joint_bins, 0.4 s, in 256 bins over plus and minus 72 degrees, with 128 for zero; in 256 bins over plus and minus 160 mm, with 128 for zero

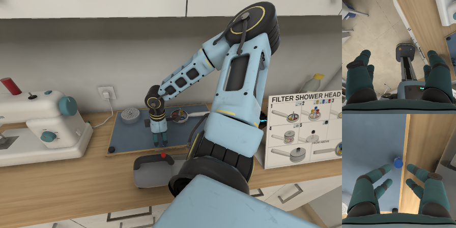R joints 7 130 -33 132 -69 49 71, 305 -404 60, -1 1 -100, -61 79 1, 30, tips 19 -23 131, 19 23 131, -19 24 131, -19 -23 131. L joints 139 6 -127 35 -39 115 -66, 518 147 431, 0 0 -100, 0 -100 0, 112, tips 19 66 131, 19 -66 131, -19 -66 131, -19 66 131. Torso joints 722. Base. Head -64 40. Camera 90 -78 532, 34 -69 -64, -90 -44 0

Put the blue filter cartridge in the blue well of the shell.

123 125 128 127 123 125 131 47 128 132 128 128 124 128 128 124 128 128 132 128 128 128 128 128 128 128 128 255 128 128 128 128 128 128 128 128 128 128 128 128 128 128 128 128 128 128
